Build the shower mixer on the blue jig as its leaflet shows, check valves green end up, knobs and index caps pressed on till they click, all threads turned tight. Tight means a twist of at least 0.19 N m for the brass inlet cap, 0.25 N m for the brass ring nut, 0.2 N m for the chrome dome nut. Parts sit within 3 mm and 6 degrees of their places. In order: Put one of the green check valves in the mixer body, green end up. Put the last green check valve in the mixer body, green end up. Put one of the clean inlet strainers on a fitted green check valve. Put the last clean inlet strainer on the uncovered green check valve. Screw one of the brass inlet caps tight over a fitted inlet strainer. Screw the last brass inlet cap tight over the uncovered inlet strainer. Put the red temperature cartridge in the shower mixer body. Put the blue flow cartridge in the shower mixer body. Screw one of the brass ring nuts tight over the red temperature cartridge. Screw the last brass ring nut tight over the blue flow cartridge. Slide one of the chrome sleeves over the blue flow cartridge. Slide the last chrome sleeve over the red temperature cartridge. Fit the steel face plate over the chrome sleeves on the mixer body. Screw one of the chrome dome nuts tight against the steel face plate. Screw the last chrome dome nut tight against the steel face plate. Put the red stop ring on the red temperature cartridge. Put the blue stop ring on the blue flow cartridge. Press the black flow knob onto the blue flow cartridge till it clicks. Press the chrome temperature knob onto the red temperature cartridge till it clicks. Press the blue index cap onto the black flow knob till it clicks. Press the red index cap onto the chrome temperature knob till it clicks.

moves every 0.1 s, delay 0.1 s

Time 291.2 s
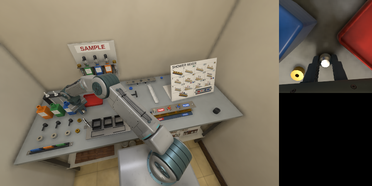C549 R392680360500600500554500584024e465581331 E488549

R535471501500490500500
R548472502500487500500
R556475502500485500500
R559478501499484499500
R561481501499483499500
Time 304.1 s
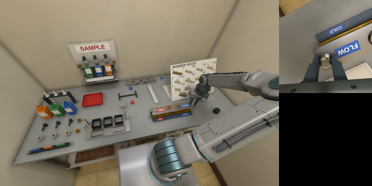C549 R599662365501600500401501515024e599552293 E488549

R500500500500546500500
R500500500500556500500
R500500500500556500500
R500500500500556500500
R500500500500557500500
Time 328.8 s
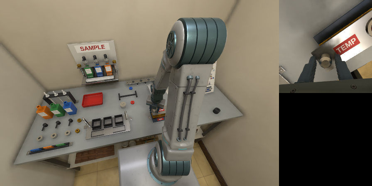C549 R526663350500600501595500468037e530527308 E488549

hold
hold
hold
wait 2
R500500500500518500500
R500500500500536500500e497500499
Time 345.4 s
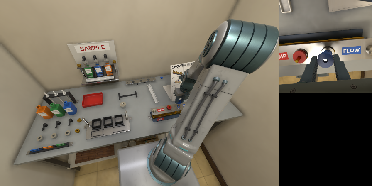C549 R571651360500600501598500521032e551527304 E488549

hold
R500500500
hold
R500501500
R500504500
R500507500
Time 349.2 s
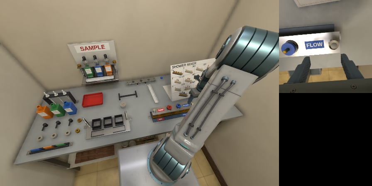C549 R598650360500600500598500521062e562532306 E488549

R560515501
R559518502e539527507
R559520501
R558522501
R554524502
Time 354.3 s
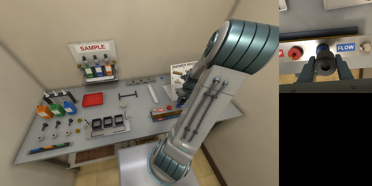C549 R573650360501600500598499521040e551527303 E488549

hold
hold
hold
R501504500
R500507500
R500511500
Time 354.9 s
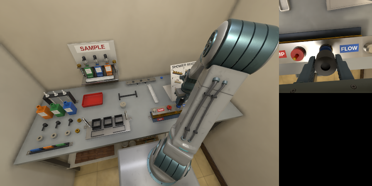C549 R571651360500600501598499521040e551527304 E488549

R500512500
R500511500
R500508500
R500505500
hold
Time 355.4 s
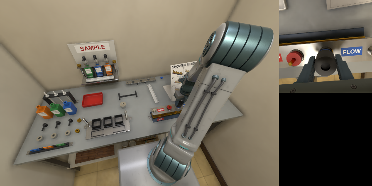C549 R571656360500600500598500521040e552529307 E488549

hold
R500504500
R500507500
R500509500
R500510500
R500511500
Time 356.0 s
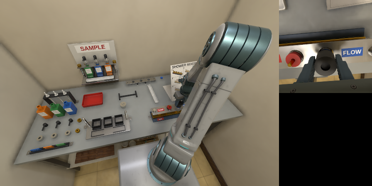C549 R572657360501600501598499521040e553529308 E488549

hold
hold
hold
R500506500
R500503500
R500501500
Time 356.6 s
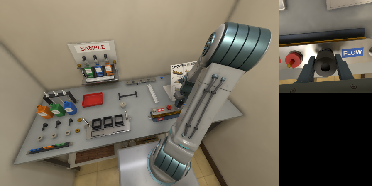C549 R572657360500600501598499521040e553530309 E488549

R500498500
hold
hold
R500498500500500500512
hold
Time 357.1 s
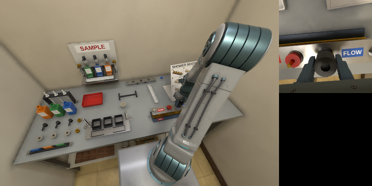C549 R571657360500600501598499521039e553529308 E488549

hold
hold
hold
hold
R500494499
R500488499
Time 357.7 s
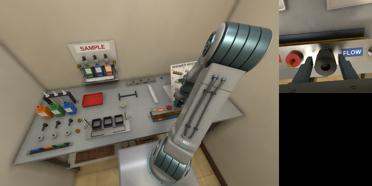C549 R571656360500600501598499521051e553529308 E488549

R499480500
R496477501500500500519
R488479502499501500500
R478485503499502500500
R464492505500503500500
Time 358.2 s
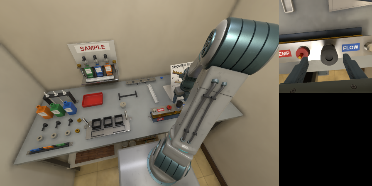C549 R568646360501600500598499520070e548526302 E488549

R451498507500503500500
R442504508500504500500
R439508509500504500500
R438512509500505501500e488504515
R438514509500505501500
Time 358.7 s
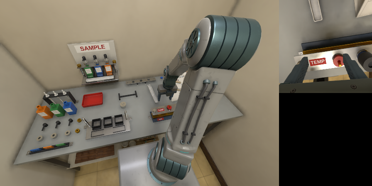C549 R541647364501600501599499513070e540525302 E488549

R439515509500504501500
R439516509500504500500
R439517509500504500500
R439518509500504500500
R440519509501505501500
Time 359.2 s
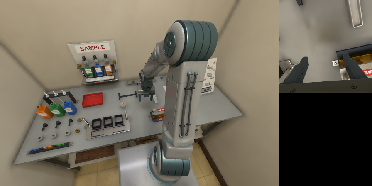C549 R509656369501600500600499505070e530530314 E488549

R440520508501505501500
R441521508500504501500
R443521508500504500500
R451520507500503500500
R460518505500503500500
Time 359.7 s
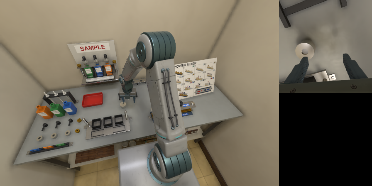C549 R478666373500600500600500497070e512539326 E488549

R474514504
R484510502501501501500
R494505501
R498502500
hold
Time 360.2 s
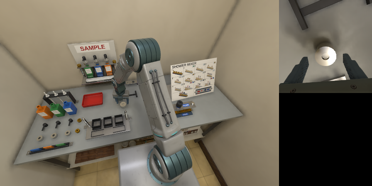C549 R468672375500600501600500495070e503546331 E488549

hold
R501506500
R501512500
R501517500
R500516500
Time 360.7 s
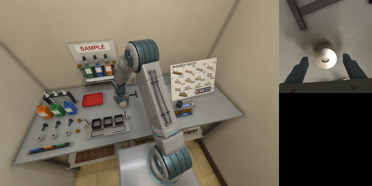C549 R468675374500600501600500495070e502547332 E488549

R500514500
R500511500
R500507500
hold
hold
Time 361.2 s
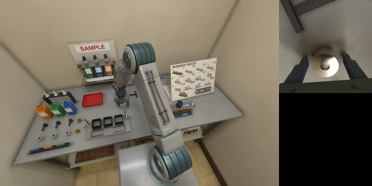C549 R468681375500600501600500495070e500551335 E488549

R500499499500500500460
R500499500500500500460
R500500500500500500460
R500500500500500500490
R500500500500500500490
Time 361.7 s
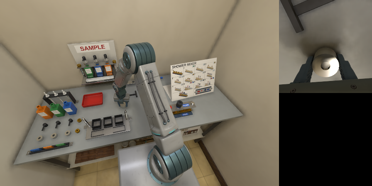C549 R468681375500600501600500495047e500551335 E488549

R500500500500500500490
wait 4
R501494500
R502488499
R509482498500499500500e514488494
R519479496
R535475493500497500500
R545473490500496500500
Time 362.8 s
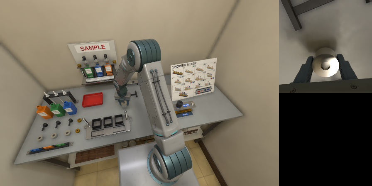C549 R472675374500600501600500496047e505546332 E488549

R553473488499495500500
R557474488499495500500
R558476488500495500500
R558477487500495499500
R559479487499495499500
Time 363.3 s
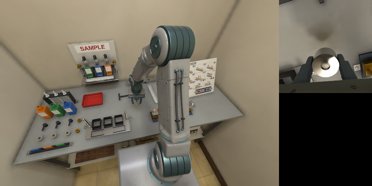C549 R499661368499600501600501504047e524533320 E488549

R560480488499495500500
R560482488500495500500
R560483487500495499500
R559485487500495499500
R557488488500495500500
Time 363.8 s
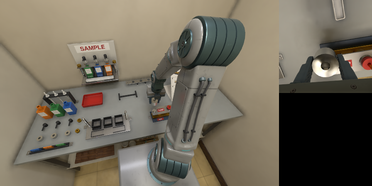C549 R530651361500600501599500513047e537526305 E488549

R550494489500496500500
R539499492499497499500
R524504495499498499500
R513506498
R505505499500499500500
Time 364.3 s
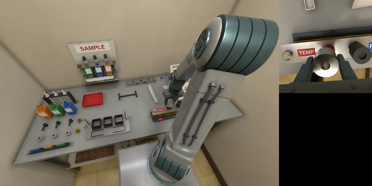C549 R553649356500600500598500520047e543524299 E488549

hold
hold
hold
R500503500
R500506500
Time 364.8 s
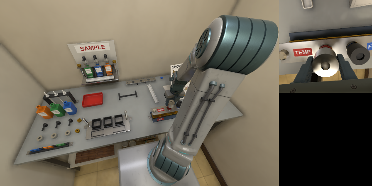C549 R554650356500600500598500521047e544525300 E488549

R500510500
R500512500
R500511500
R500508500
R500505500
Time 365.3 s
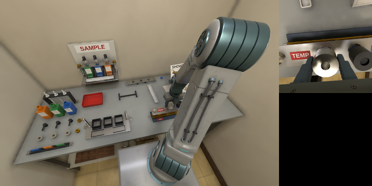C549 R554655356500600500598500521047e545526304 E488549

hold
hold
R500504500
R500507500
R500509500
R500510500500500500500
